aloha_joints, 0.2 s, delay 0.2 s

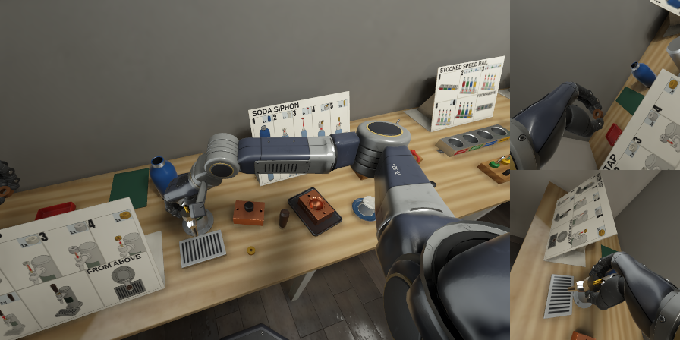R joints 24 78 -93 96 72 -52 9, 449 53 214, 0 -1 -100, 42 91 -1, 27, tips 15 26 124, 24 68 125, 7 68 125, -9 40 58, -21 40 53. L joints 68 55 -39 109 59 -89 -19, 493 364 378, 32 12 -94, -89 39 -25, 14, tips 15 -31 124, 24 -60 125, 7 -60 125, -10 -43 56, -22 -42 51. Torso joints 669. Base. Head -17 49. Camera 108 -22 727, 63 -20 -75, -30 -95 0
[1.185, 0.962, -0.673, 1.904, 1.031, -1.558, -0.324, 0.15, 0.015, -0.031, 0.124, 0.024, -0.060, 0.125, 0.007, -0.060, 0.125, -0.010, -0.043, 0.056, -0.022, -0.042, 0.051, 0.418, 1.353, -1.617, 1.672, 1.250, -0.915, 0.163, 0.29, 0.015, 0.026, 0.124, 0.024, 0.068, 0.125, 0.007, 0.068, 0.125, -0.009, 0.040, 0.058, -0.021, 0.040, 0.053, 0.669, 0.000, 0.000, 0.000, -0.302, 0.849]

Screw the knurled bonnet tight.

[1.184, 0.967, -0.671, 1.903, 1.034, -1.561, -0.322, 0.00, 0.016, -0.041, 0.121, 0.023, -0.054, 0.123, 0.006, -0.055, 0.124, -0.011, -0.043, 0.055, -0.021, -0.041, 0.052, 0.273, 1.321, -1.613, 1.786, 0.737, -1.300, 1.155, 0.13, 0.017, 0.039, 0.121, 0.023, 0.061, 0.123, 0.006, 0.063, 0.123, -0.010, 0.042, 0.057, -0.021, 0.041, 0.051, 0.667, 0.000, 0.000, 0.000, -0.299, 0.848]
